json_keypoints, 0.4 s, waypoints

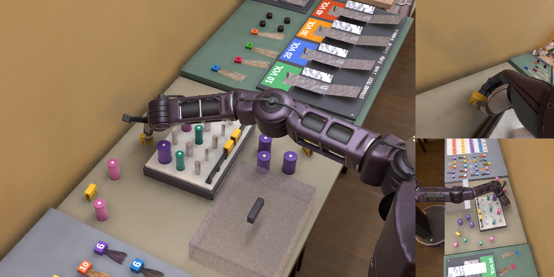R 678 -397 40, 25 4 -97, 16 -99 0, 11, tips 13 27 104, 20 51 105, 6 51 105, -8 34 53, -18 33 48. Base. Camera 319 590 1049, 14 -70 -70, -98 -19 -1
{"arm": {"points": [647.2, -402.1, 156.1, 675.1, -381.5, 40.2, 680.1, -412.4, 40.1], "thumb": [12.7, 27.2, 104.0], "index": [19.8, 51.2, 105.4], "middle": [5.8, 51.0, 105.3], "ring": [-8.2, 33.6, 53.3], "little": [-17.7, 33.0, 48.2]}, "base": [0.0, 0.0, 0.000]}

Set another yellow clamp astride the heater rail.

{"arm": {"points": [609.6, -391.6, 225.1, 637.8, -370.0, 110.1, 645.1, -388.6, 110.1], "thumb": [13.5, 39.1, 100.3], "index": [19.1, 45.9, 103.7], "middle": [4.7, 44.1, 102.2], "ring": [-8.2, 33.6, 51.3], "little": [-17.4, 33.0, 45.4]}}
